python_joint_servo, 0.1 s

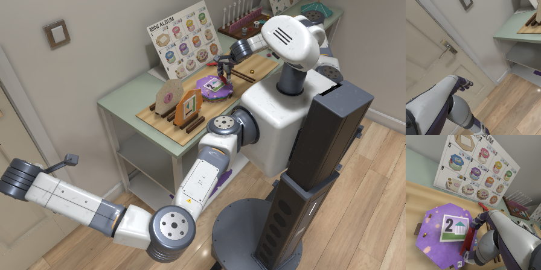R joints 101 43 -104 123 57 -83 98, 513 -146 94, 0 0 -100, 97 -23 0, 57, tips 14 10 125, 24 81 126, 7 84 125, -10 42 56, -22 41 51. L joints 84 124 -68 86 114 -77 -37, 229 703 223, 0 0 -100, -100 0 0, 96, tips 15 12 123, 21 -106 124, 4 -106 125, -13 -107 122, -28 -104 102. Torso joints 576. Base. Camera -374 631 925, 55 -41 -72, -58 -81 1
right.servo_j([1.771, 0.748, -1.820, 2.148, 0.987, -1.456, 1.702])
right.gripper.move(0.057)
right.move_thumb(0.014, 0.010, 0.125)
right.move_index(0.024, 0.081, 0.126)
right.move_middle(0.007, 0.084, 0.125)
right.move_ring(-0.010, 0.042, 0.056)
right.move_little(-0.022, 0.041, 0.051)
left.servo_j([1.468, 2.173, -1.185, 1.500, 1.994, -1.352, -0.638])
left.gripper.move(0.096)
left.move_thumb(0.015, 0.012, 0.123)
left.move_index(0.021, -0.106, 0.124)
left.move_middle(0.004, -0.106, 0.125)
left.move_ring(-0.013, -0.107, 0.122)
left.move_little(-0.028, -0.104, 0.102)
torso.move(0.576)
base.move(0.000, 0.000, 0.000)

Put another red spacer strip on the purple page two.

right.servo_j([1.760, 0.683, -1.798, 2.115, 0.988, -1.369, 1.575])
right.gripper.move(0.042)
right.move_thumb(0.016, 0.024, 0.124)
right.move_index(0.023, 0.074, 0.125)
right.move_middle(0.006, 0.078, 0.124)
right.move_little(-0.021, 0.041, 0.052)
left.servo_j([1.468, 2.172, -1.185, 1.499, 1.994, -1.353, -0.638])
